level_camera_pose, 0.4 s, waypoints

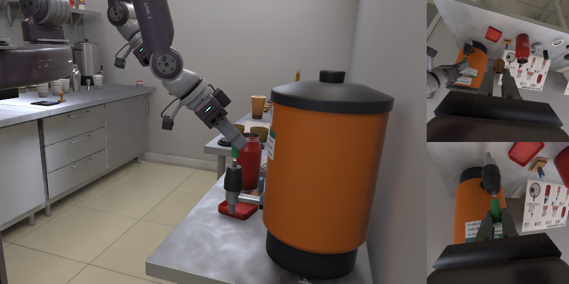R 62 200 728, 69 72 9, -13 0 99, 21. L -102 102 938, 63 76 -17, 27 -1 96, 21. Base. Camera 430, 1 27 96, 100 -4 0
R516550432569572509487500599021 L474526484563576483527499596021 B500500500

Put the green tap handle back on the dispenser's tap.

R515550432569572510487499599000 L474526485563576483527499596017
